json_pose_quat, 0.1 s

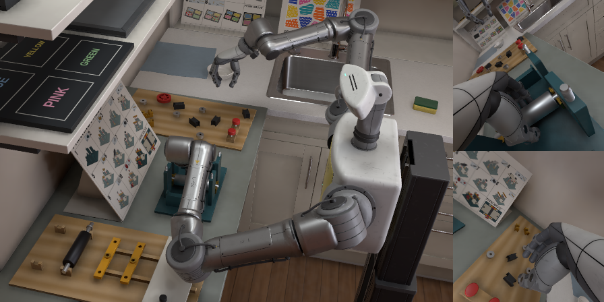R 514 -478 209, 0 0 -100, 100 2 0, 30, tips 15 28 134, 25 74 135, 6 74 135, -11 75 132. L 536 -113 43, -1 0 -100, 1 100 0, 46, tips 13 -20 134, 25 -82 136, 6 -82 135, -11 -83 131. Base. Camera 222 1268 1235, 12 -79 -60, -98 -20 6
{"right": {"position": [0.514, -0.478, 0.209], "rotation": [0.003, -0.701, -0.713, 0.001], "gripper": 0.030, "thumb": [0.015, 0.028, 0.134], "index": [0.025, 0.074, 0.135], "middle": [0.006, 0.074, 0.135], "ring": [-0.011, 0.075, 0.132]}, "left": {"position": [0.536, -0.113, 0.043], "rotation": [0.005, -0.006, -1.000, 0.000], "gripper": 0.046, "thumb": [0.013, -0.020, 0.134], "index": [0.025, -0.082, 0.136], "middle": [0.006, -0.082, 0.135], "ring": [-0.011, -0.083, 0.131]}, "base": [0.000, 0.000, 0.000]}

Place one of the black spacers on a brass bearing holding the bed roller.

{"right": {"position": [0.533, -0.477, 0.195], "rotation": [0.003, -0.643, -0.766, 0.001], "gripper": 0.031, "thumb": [0.015, 0.027, 0.134], "index": [0.025, 0.075, 0.135], "ring": [-0.011, 0.076, 0.132]}, "left": {"position": [0.536, -0.112, 0.075], "ring": [-0.011, -0.082, 0.131]}}
